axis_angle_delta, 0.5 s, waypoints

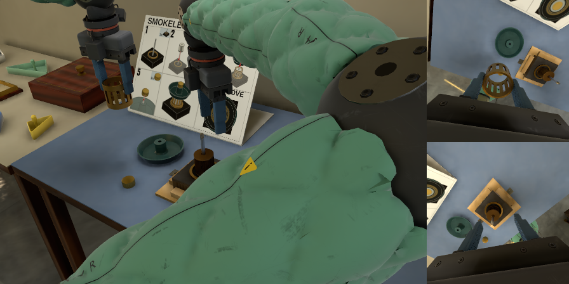R 738 -125 187, 0 -1 -100, -48 -88 1, 68. L 688 106 223, 0 0 -100, 23 -97 0, 56. Base. Camera 240 -564 570, 62 55 -55, 63 -78 -7

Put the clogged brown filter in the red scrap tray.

right position: -0.8 2.6 -7.3; rotation: 0.09 -0.06 -0.99 4.1
left position: -0.5 2.3 0.0; rotation: 0.99 0.12 0.01 0.2; gripper: 4.7
base: 0.0 0.0 0.0
